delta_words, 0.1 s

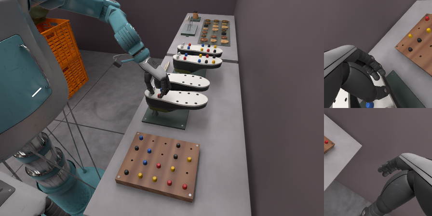R -199 346 96, 0 100 0, 94 0 -34, 96, tips 15 -12 123, 21 106 124, 4 106 125. L -26 438 559, 0 100 0, -93 0 36, 22, tips 15 -28 124, 24 -65 126, 7 -66 126. Base. Camera 586, -1 68 73, 100 1 0

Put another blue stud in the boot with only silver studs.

R right 0 L left 27 down 22 near 41 cw 6t500500500i500500500m500500500 B500500500
